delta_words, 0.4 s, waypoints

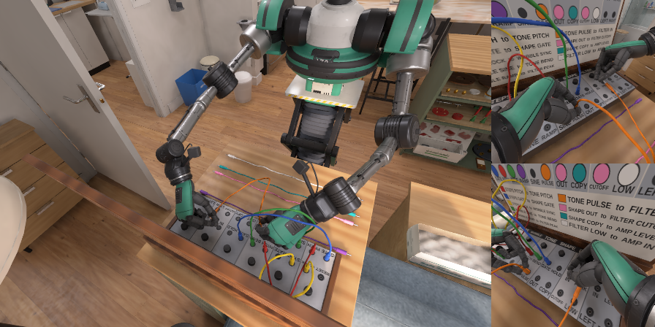R -131 546 294, 62 78 -11, -29 10 -95, 0, tips 14 41 123, 17 52 125, 6 44 68, -10 41 61, -22 40 55. L -2 548 279, -50 76 41, 65 2 76, 0, tips 18 -38 124, 17 -56 125, 6 -44 65, -10 -41 58, -21 -40 52. Base. Camera 635, -6 73 68, 100 8 0

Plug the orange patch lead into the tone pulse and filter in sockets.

R left 1 down 1 near 1 tipaway 0t501503499i500496499m500500500r500500500l500500500 L down 2 away 1 cw 1 tipright 1t497489496i501509497m500500498r499499499l500500499 B500500500
